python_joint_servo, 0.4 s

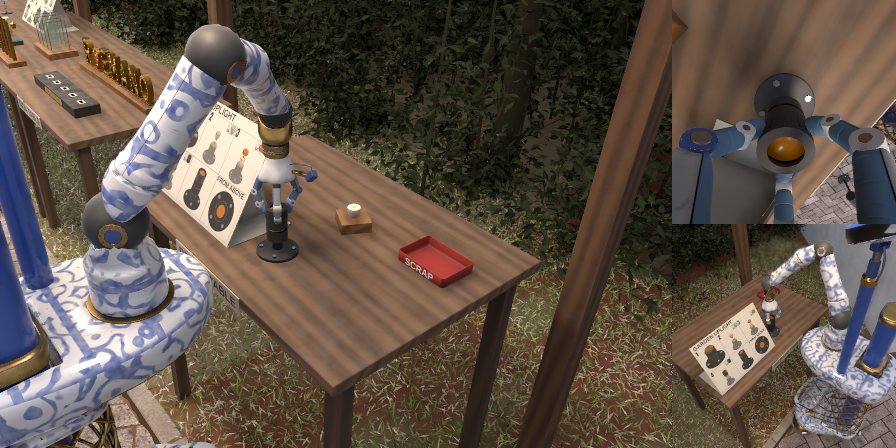R joints 29 31 51 115 -32 49 -137, 458 83 113, -1 0 -100, -100 8 1, 45, tips 0 -29 146, 27 15 146, -27 16 146. Torso joints 567. Base. Camera -229 -918 838, 56 64 -53, 76 -64 3
arm.servo_j([0.515, 0.540, 0.887, 2.009, -0.552, 0.855, -2.384])
arm.gripper.move(0.045)
arm.move_thumb(0.000, -0.029, 0.146)
arm.move_index(0.027, 0.015, 0.146)
arm.move_middle(-0.027, 0.016, 0.146)
torso.move(0.567)
base.move(0.000, 0.000, 0.000)

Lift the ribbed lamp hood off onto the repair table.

arm.servo_j([0.606, 0.601, 1.022, 2.003, -0.644, 0.912, -2.861])
arm.gripper.move(0.030)
arm.move_thumb(0.000, -0.007, 0.137)
arm.move_index(-0.001, 0.000, 0.132)
arm.move_middle(0.001, 0.001, 0.132)
